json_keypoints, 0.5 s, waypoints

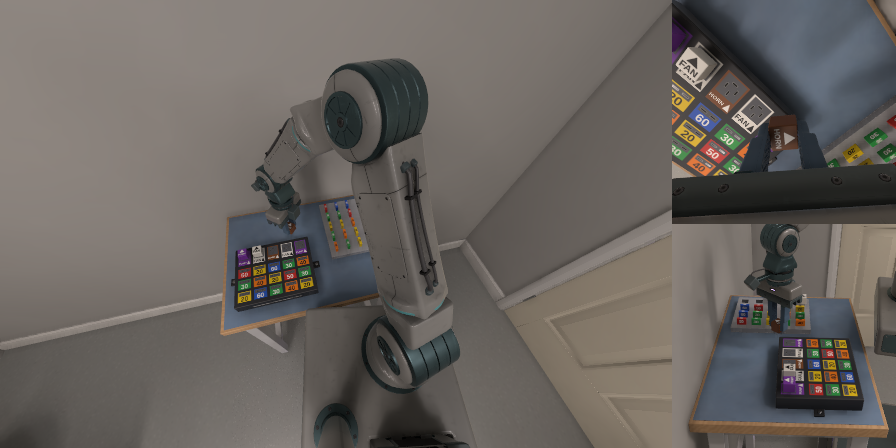R 428 279 110, 1 0 -100, 88 -47 1, 27. Camera -3 147 710, 59 -3 -81, -5 -100 0
{"arm": {"points": [426.8, 279.6, 229.8, 406.9, 290.5, 109.6, 448.1, 268.4, 109.9]}}

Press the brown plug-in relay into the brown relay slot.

{"arm": {"points": [385.3, 340.3, 209.5, 376.2, 339.3, 89.5, 396.1, 341.4, 89.6]}}
